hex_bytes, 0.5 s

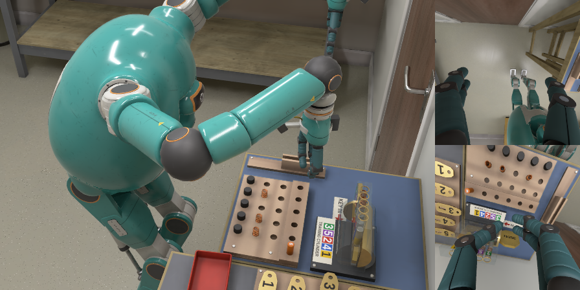R 202 823 895, 1 100 0, -10 0 100, 15, tips 0 -16 145, 12 15 146, -12 16 147. L 315 771 1367, 0 100 0, -22 0 -98, 126, tips 0 75 145, 12 -74 147, -12 -74 147. Base. Camera 974, 0 65 76, 100 0 0

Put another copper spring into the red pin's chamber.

B50A9EB6A8507FB7FEE1A800800800800800800800800800800800800800800800000800800800800800800800800800800800800
